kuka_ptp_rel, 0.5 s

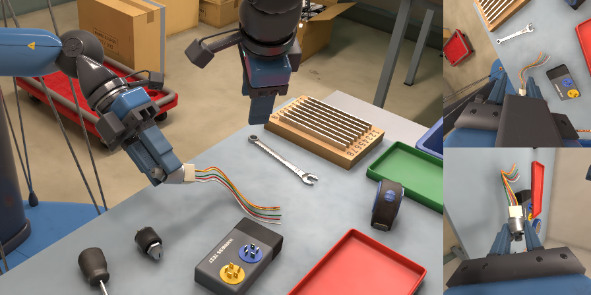R joints -30 -12 104 -42 -52 138, 504 -108 866, 81 -14 -56, 57 1 82, 31. L joints -29 56 36 -14 -111 66, 601 -19 977, -17 35 -92, 61 -70 -37, 42. Torso joints 716. Camera 854 -620 1353, -37 73 -58, 87 49 7

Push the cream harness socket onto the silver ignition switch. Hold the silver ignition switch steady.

R: PTP_REL {A1 11.76, A2 5.38, A3 0.82, A4 30.14, A5 -8.03, A6 -17.94}
R: GRIP(0.0)
L: PTP_REL {A1 0.07, A2 0.19, A3 -0.37, A4 0.01, A5 0.19, A6 -0.02}
